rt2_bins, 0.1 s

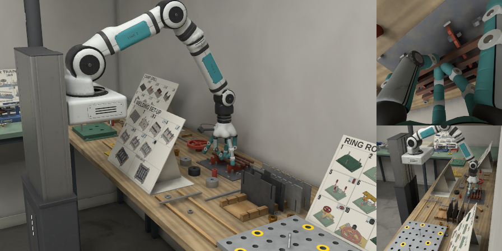R 619 -55 51, 0 -4 -100, 100 6 0, 7, tips 0 -13 147, 97 -31 142, 6 8 146, -7 8 146, -88 -29 145. Base. Camera -383 -1405 654, 50 82 -27, 85 -52 1

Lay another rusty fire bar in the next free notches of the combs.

0 128 128 128 128 128 128 242 128 128 128 128 128 128 128 128 128 128 128 128 128 128 128 128 128 128
